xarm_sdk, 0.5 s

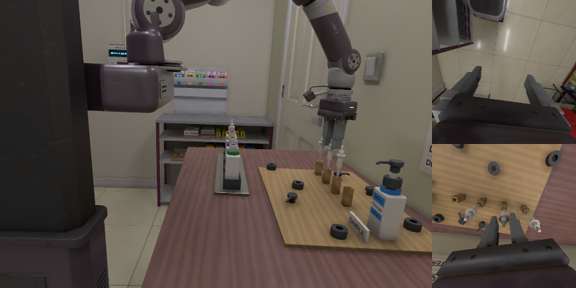R 186 -659 133, 0 0 -100, 95 31 0, 26. L 442 245 273, 0 0 -100, 0 100 0, 94. Base. Camera -554 -312 310, 97 -2 -25, -1 -100 4
right.set_servo_cartesian([186.2, -659.5, 132.8, -179.8, 0.0, 108.3])
right.set_gripper_position(235)
left.set_servo_cartesian([442.1, 245.0, 273.1, 180.0, -0.1, 180.0])
left.set_gripper_position(850)
base.move(0.0, 0.0, 0.0)

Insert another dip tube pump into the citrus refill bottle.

right.set_servo_cartesian([185.8, -659.6, 132.3, -179.8, 0.0, 108.3])
right.set_gripper_position(72)
left.set_servo_cartesian([442.3, 245.1, 272.9, 180.0, -0.1, 180.0])
base.move(0.0, 0.1, 0.0)
